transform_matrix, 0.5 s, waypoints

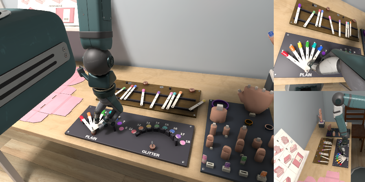R 312 39 843, -48 36 -80, 65 -47 -60, 0, tips 50 45 118, 20 46 120, 5 40 64. Base. Camera -45 -256 1273, 76 33 -56, 34 -93 -9
matrix: 0.591 0.647 -0.483 0.312 0.807 -0.472 0.356 0.039 0.002 -0.600 -0.800 0.843; gripper: 0.000; thumb: 0.050 0.045 0.118; index: 0.020 0.046 0.120; middle: 0.005 0.040 0.064
base: 0.000 0.000 0.000

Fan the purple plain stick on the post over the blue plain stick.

matrix: 0.591 0.646 -0.484 0.315 0.807 -0.470 0.358 0.045 0.004 -0.602 -0.799 0.844
base: 0.000 0.000 0.001
